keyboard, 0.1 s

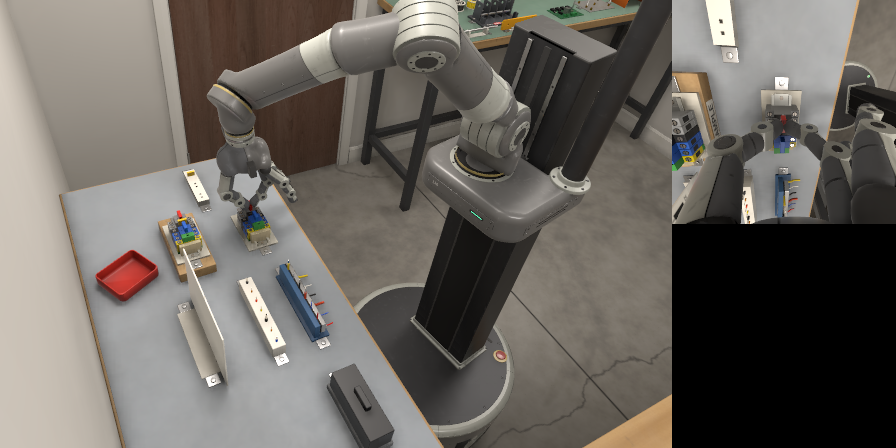R -127 855 937, 7 100 4, 89 -8 45, 0, tips 0 -13 175, 30 103 173, 0 10 177, -30 95 176. Camera 1831, 6 70 71, 100 -9 0

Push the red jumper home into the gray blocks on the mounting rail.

> z17 thumb 0 -31 10 index 0 6 -6 middle 0 35 13 ring 0 9 -5
